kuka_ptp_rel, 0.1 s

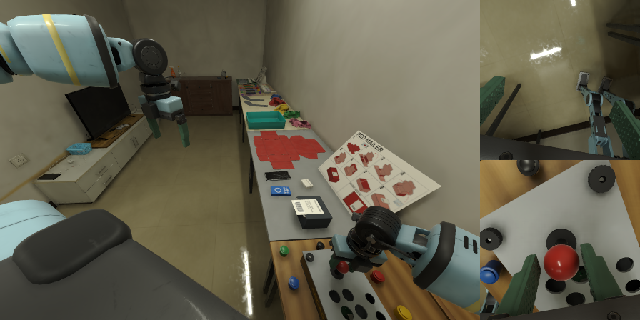R joints 88 34 -92 101 -105 81 51, 448 -144 105, 0 0 -100, 29 -96 0, 43. L joints -6 125 25 99 122 -85 22, 419 425 413, 0 0 -100, 0 -100 0, 110. Torso joints 489. Base. Camera 129 40 648, 72 37 -59, 45 -89 0

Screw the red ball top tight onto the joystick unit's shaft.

R: PTP_REL {A1 1.19, A2 -0.11, A3 -1.54, A4 -0.03, A5 0.77, A6 -0.98, A7 -11.77}
